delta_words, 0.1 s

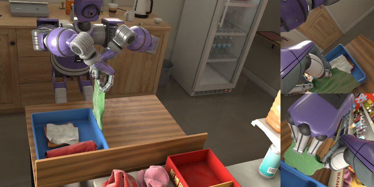R -62 642 1062, 0 100 -9, 92 4 38, 0, tips 14 43 124, 23 54 127, 4 45 124, -12 47 121. L -94 636 1143, 1 99 -12, 92 4 38, 0, tips 12 -37 126, 17 -50 125, 4 -51 127, -13 -47 121. Base. Camera 927, 8 52 85, 99 -16 0

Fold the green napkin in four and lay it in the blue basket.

R left 24 down 1 near 10 tipleft 1t503519492i498485494m501496498r500500500 L left 23 near 10 tipleft 1t506472489i502514495m501509495r500500500 B500500500
